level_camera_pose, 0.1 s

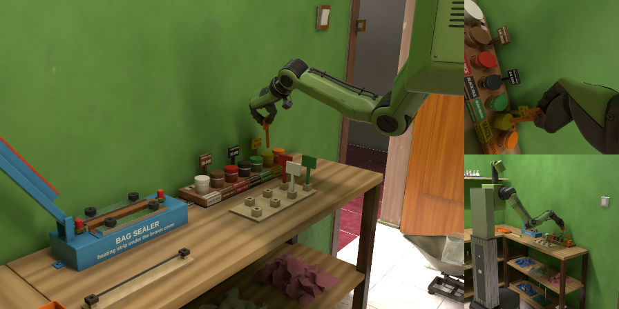R 108 330 1387, 21 79 57, -93 -1 36, 4, tips 15 36 124, 24 54 126, 7 54 125, -10 43 56. Base. Camera 1320, 0 30 95, 100 -1 0
R527583597521579557407499536004t500500500i500500500m500500500r500500500 B500500500

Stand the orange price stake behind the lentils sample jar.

R532582608520581556412490546000t501511496i499496498m499494497
